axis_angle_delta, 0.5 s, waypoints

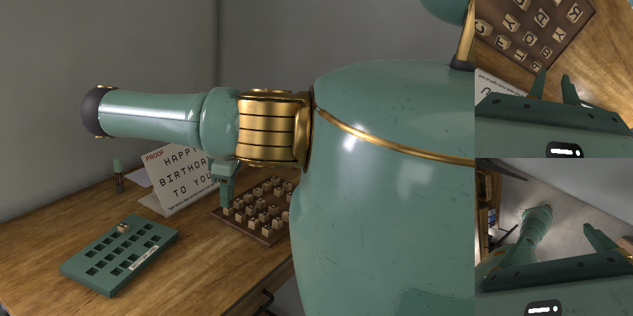R 272 -309 317, 0 0 -100, 0 -100 0, 110. L 349 325 83, 1 0 -100, -98 18 -1, 31. Base. Camera -517 249 643, 89 6 -46, 8 -100 3

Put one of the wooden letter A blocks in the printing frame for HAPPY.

right position: 0.0 0.0 0.0; rotation: 0.98 -0.19 0.04 0.1
left position: 2.8 -9.4 -2.3; rotation: 0.00 0.01 -1.00 29.4
